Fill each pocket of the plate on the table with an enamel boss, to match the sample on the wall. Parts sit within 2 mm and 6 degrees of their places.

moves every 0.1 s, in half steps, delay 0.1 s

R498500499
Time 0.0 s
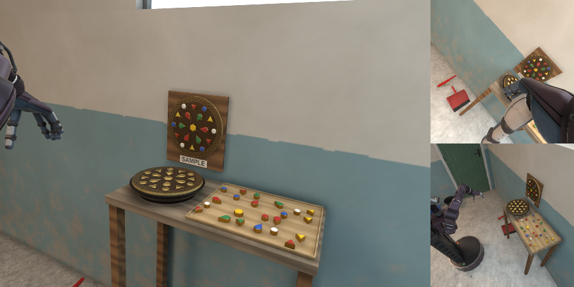C514 R396536393500600500526500597081t513490603i518589604m503590605r489590602l476588586e429505316

R498496499
R497490501e500490500
R497478501e500478500
R498468499e502466501
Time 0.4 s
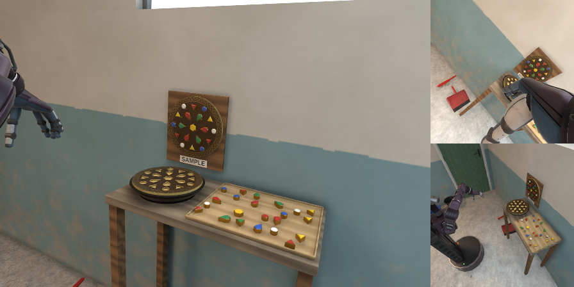C514 R396535393500600500526500597081t513490603i518589604m503590605r489590602l476588586e429504316

R498460499e502460501
R498452499e500456500
R496444500e496454500
R496448499e498456499
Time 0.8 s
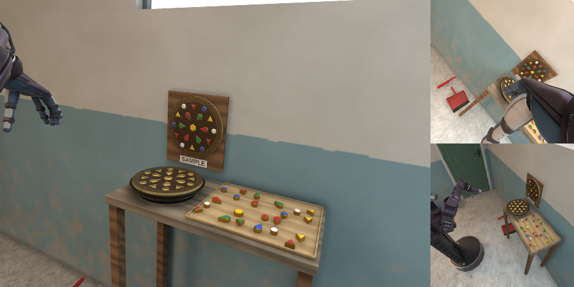C514 R396524393500600500526500597081t513490603i518589604m503590605r489590602l476588586e429494316

R498454499e500458500
R498456499e500458500
R497460501e500458500
R496458500e500458500
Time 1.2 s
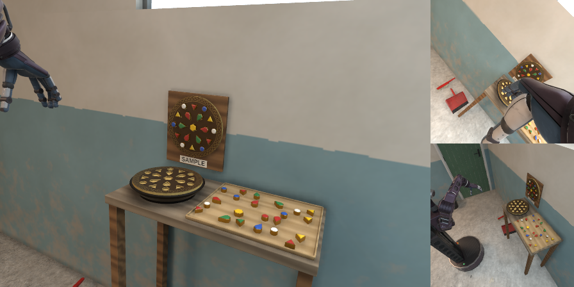C514 R396515393500600500526500597081t513490603i518589604m503590605r489590602l476588586e429485316

R498460499e502458501
R498458499e503458499
R498456499e500456500
R496456499e500458500
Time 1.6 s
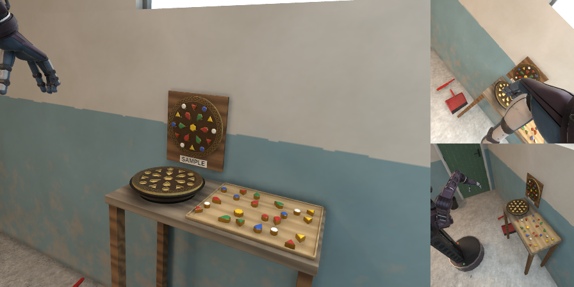C514 R396506393500600500526500597081t513490603i518589604m503590605r489590602l476588586e429476316

R496456499e500458500
R497460501e502458501
R497456501e500456500
R498456499e500456500
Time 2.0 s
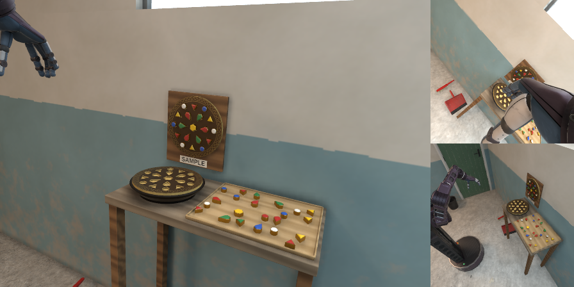C514 R396497393500600500526500597081t513490603i518589604m503590605r489590602l476588586e429467316

R498458499e501458498
R498458499e502458501
R498458499e502458501
R497456501e500456500
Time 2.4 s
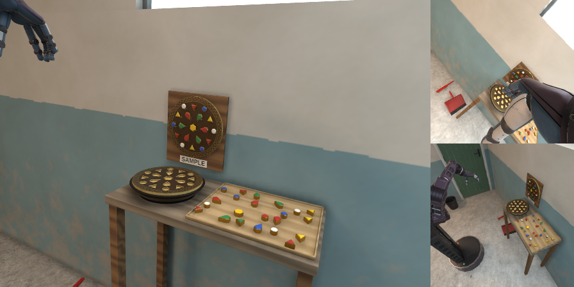C514 R396488393500600500526500597081t513490603i518589604m503590605r489590602l476588586e429458316

R496458500e500458500
R496464499e503458499
R498474499e504462500
R498484499e503478499
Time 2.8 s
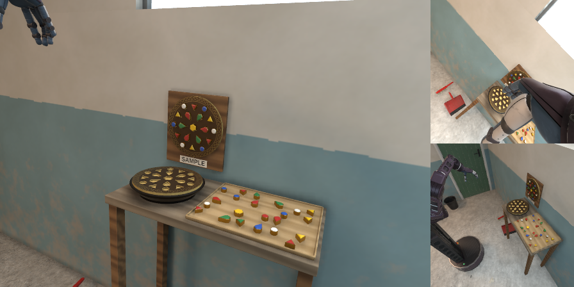C514 R396481393500600500526500597081t513490603i518589604m503590605r489590602l476588586e429449316

hold
hold
hold
hold
B503499499
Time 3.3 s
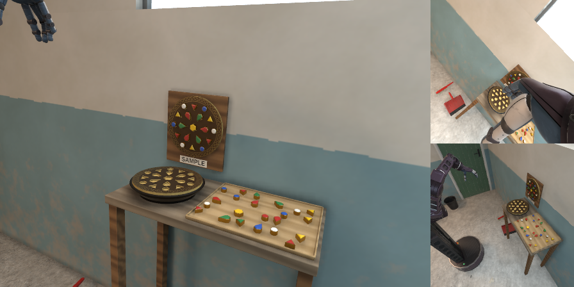C514 R396480393500600500526500597081t513490603i518589604m503590605r489590602l476588586e429449316

B513495497
B527489493
B538484490
B541482489
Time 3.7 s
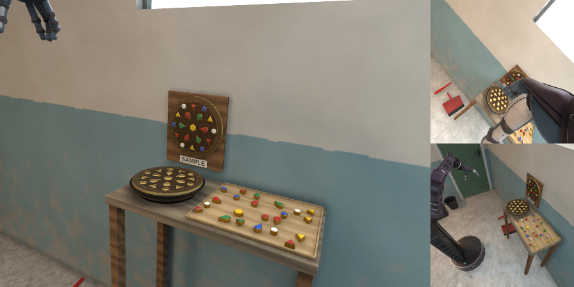C514 R401479398500600501527499596081t513490603i518589604m503590605r489590602l476588586e436449323

B536484491
B522491494
hold
B500500500
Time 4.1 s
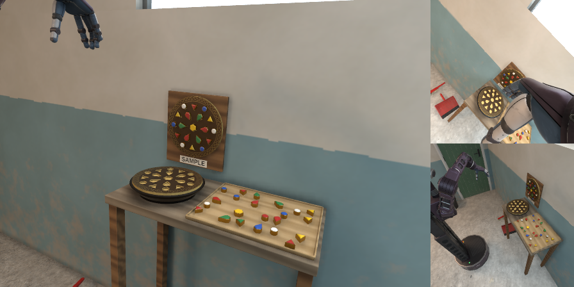C514 R415481410499600499529501596081t513490603i518589604m503590605r489590602l476588586e444449330

B500500500
B502499500
B504498499
B505498499
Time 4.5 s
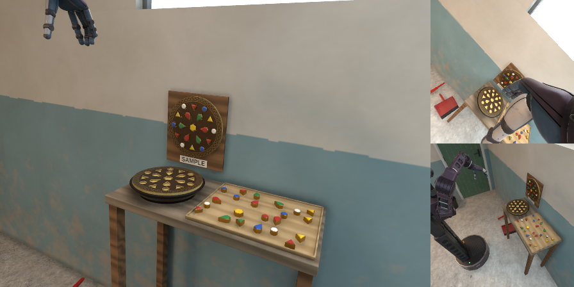C514 R413480408500600500529500596081t513490603i518589604m503590605r489590602l476588586e445449331

B505498499
B505498499
B506497498
B507497498
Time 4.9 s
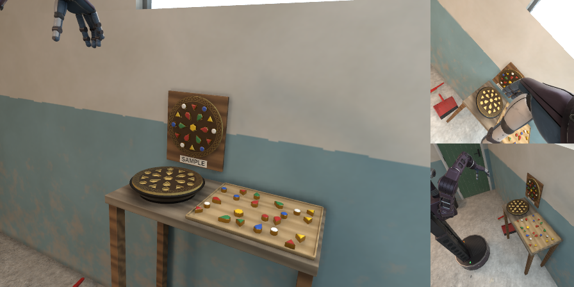C514 R415480410500600500530500595081t513490603i518589604m503590605r489590602l476588586e446449332

B508497498
B509497498
B509496497
B509496497
